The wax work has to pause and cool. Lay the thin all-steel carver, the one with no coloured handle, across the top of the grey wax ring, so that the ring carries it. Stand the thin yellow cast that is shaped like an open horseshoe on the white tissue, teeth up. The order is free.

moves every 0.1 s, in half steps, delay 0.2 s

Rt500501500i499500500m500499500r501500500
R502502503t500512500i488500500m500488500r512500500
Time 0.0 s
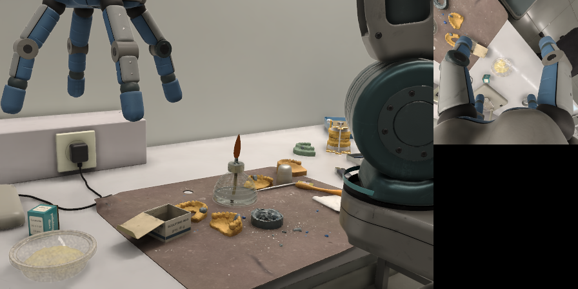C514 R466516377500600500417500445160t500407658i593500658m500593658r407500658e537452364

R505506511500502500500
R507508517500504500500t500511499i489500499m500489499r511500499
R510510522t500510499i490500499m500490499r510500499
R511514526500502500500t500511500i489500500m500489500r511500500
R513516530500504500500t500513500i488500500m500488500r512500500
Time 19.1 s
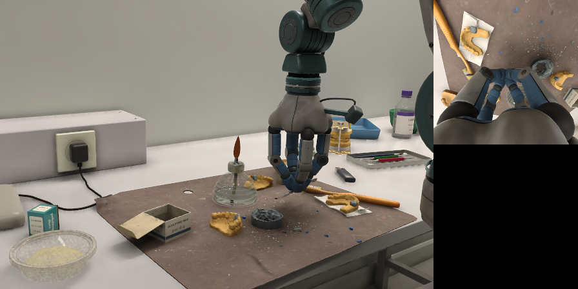C514 R536562442500600501401500488000t500492659i509500659m500508658r490500658e563454390

R447502452500472500500
R454508462498476501500
R468514476498482501500
R481520487500488500500
R494518495
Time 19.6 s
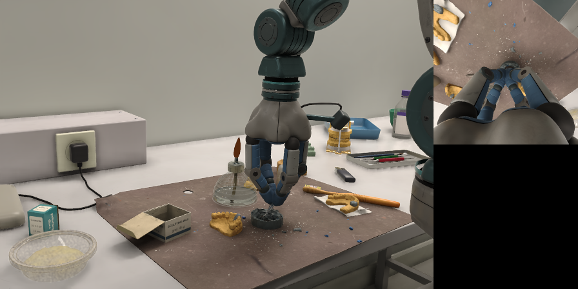C514 R524563427500600500407500463000t500492659i509500659m500508658r490500658e560453383

R499514498
hold
hold
hold
hold
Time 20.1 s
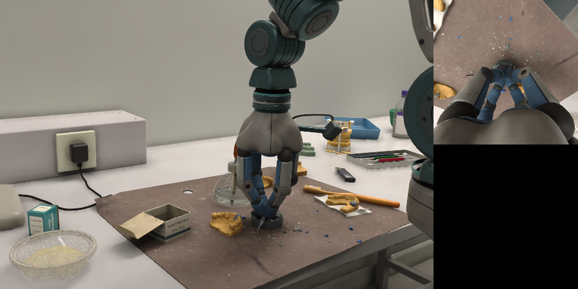C514 R521567425500600500409500458000t500492658i509500659m500508658r491500658e557453385

Rt500528479i459500465m500461466r539500467
Rt500514489i476500482m500478483r523500483
Rt500497497i499500495m500500496r501500496
Rt500491500i508500499m500509500r492500500
Rm500508500r493500500
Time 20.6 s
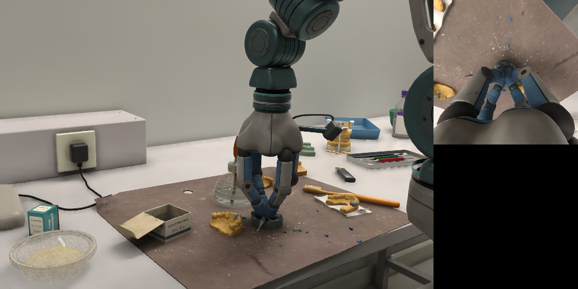C514 R521567425500600500409500458000t500492657i509500658m500508658r491500658e557453385

hold
Rt500498500
hold
R500498500
R500492500
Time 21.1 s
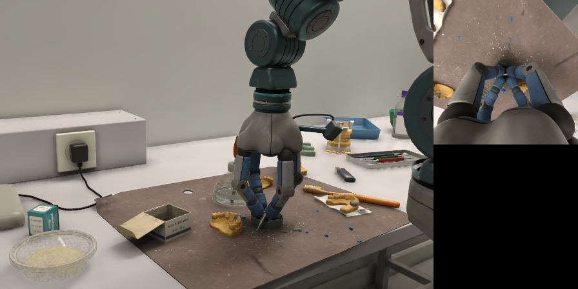C514 R521567425500600500409500458014t500483658i517500658m500516657r484500657e557453385

R500482500
R500472500
R503456500
R509440499
R519430496
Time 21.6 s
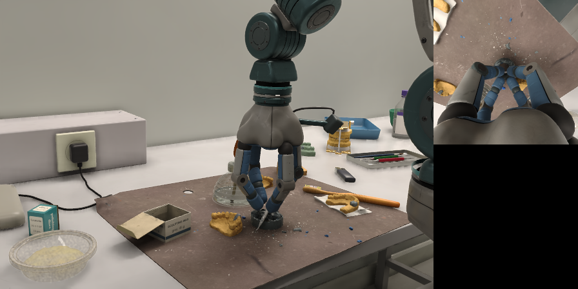C514 R521563425500600500409500458014t500483657i517500658m500517657r483500657e558453383

R534428493
R540436491
R540450491
R530468494
R515486497
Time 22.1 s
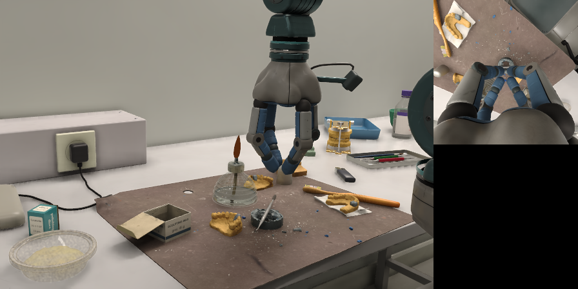C514 R529545424500600501409500458014t500483657i517500658m500517657r483500657e571451371

hold
hold
hold
hold
hold
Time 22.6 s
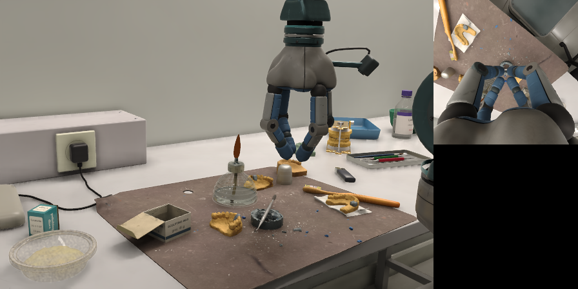C514 R532542423500600500409500458014t500483657i517500658m500517657r483500657e573451370

hold
hold
hold
hold
hold
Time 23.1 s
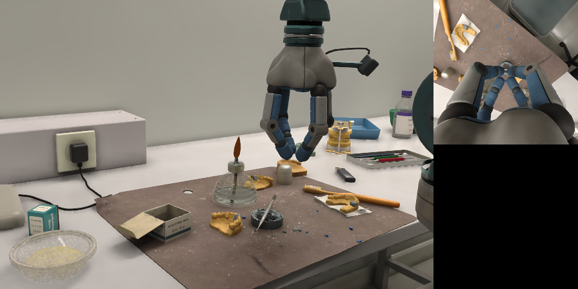C514 R532542423500600500409500458014t500483657i517500658m500517657r483500657e573451370

hold
hold
hold
hold
hold
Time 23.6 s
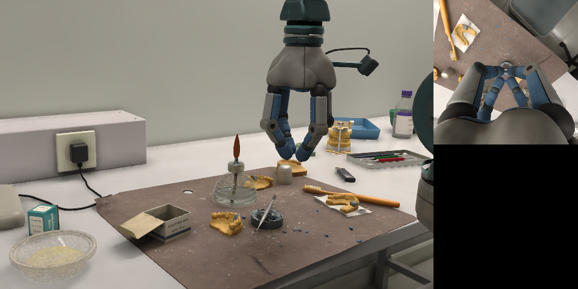C514 R532542423500600500409500458014t500483657i517500658m500517657r483500657e573451370

done
